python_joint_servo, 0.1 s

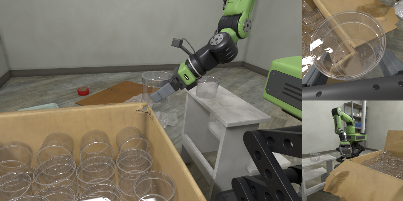R joints -17 72 8 117 -34 -41 120, 373 314 615, 35 67 -66, 88 -47 0, 87. Torso joints 60. Camera -202 507 859, 87 -25 -42, -27 -96 3
arm.servo_j([-0.300, 1.254, 0.139, 2.045, -0.592, -0.720, 2.088])
arm.gripper.move(0.087)
torso.move(0.060)

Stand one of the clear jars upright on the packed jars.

arm.servo_j([-0.442, 1.249, 0.192, 1.978, -0.448, -0.726, 2.249])
arm.gripper.move(0.078)
